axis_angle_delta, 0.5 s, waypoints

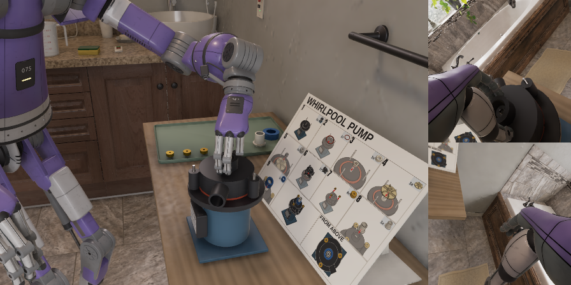R 391 -344 222, 0 0 -100, 100 0 0, 96, tips 15 -12 123, 21 106 124, 4 106 125, -13 107 122. L 539 61 201, 0 0 -100, -29 96 0, 53, tips 14 -13 124, 24 -81 125, 6 -80 126, -10 -42 57. Base. Camera 828 -572 596, -40 80 -45, 89 45 1

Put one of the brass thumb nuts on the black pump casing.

right position: 0.0 0.1 0.1
left position: 0.0 0.0 2.5; rotation: -0.49 0.09 -0.87 0.7; gripper: 5.2; thumb: 0.1 -0.2 0.0; index: 0.0 0.2 0.0; middle: 0.0 0.1 -0.1; ring: 0.0 0.2 0.8
base: 0.0 0.0 0.0
